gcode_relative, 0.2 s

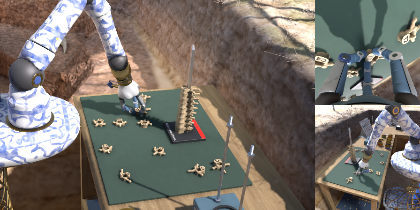R 481 212 27, 32 6 -94, 93 19 33, 22, tips 0 -9 146, 19 10 146, -22 12 146. Base. Camera 47 -1475 1110, 25 82 -52, 96 -26 6

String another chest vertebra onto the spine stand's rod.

G91 G1 X0.1 Y0.2 Z5.1 A0.0 B0.0 C0.0 S6.9
